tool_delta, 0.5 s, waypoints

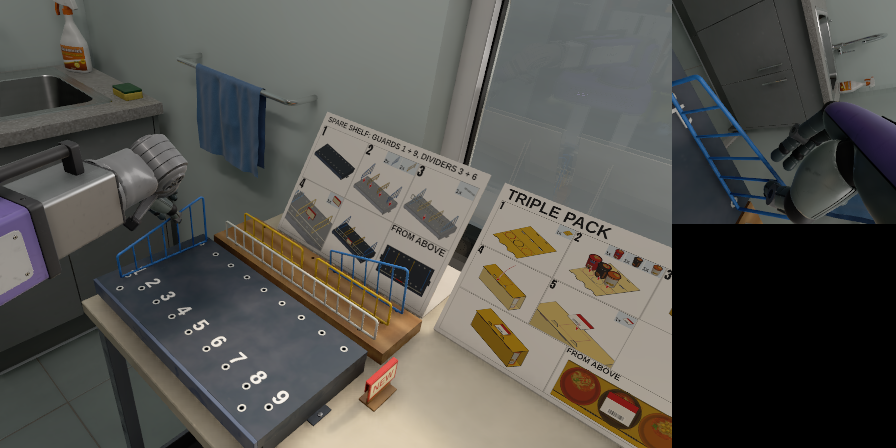R -278 489 783, 28 85 45, -83 -2 56, 19, tips 15 30 122, 24 65 123, 6 65 123, -9 31 78, -18 32 70. Base. Camera 1474, 4 53 85, 100 -8 0

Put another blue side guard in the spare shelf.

R447466447515498521496t500504499i500501500m500498500r500500499l500500500
